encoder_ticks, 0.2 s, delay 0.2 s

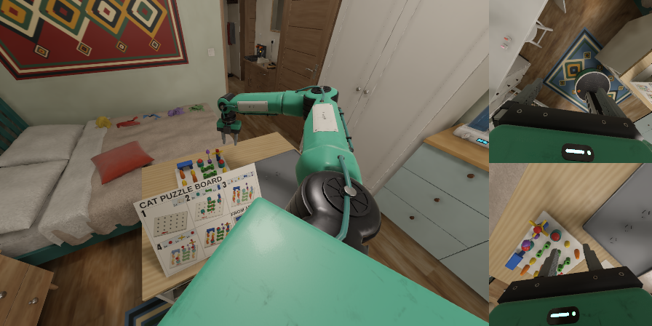R joints 98 75 -109 84 -87 78 -105, 563 -598 192, 2 0 -100, -92 -39 -2, 50. L joints 141 67 -125 99 110 -100 28, 518 460 447, 0 0 -100, 0 -100 0, 110. Torso joints 737. Base. Head -55 43. Camera 102 -68 696, 42 -60 -68, -82 -57 0
3165,2899,807,3001,1063,2935,857,50,3656,2815,624,3177,3297,908,2364,110,737,0,0,2048,1421,2538

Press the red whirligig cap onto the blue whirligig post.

3185,3078,846,3197,1013,3004,584,50,3655,2814,624,3176,3297,909,2363,110,737,0,0,2048,1422,2538
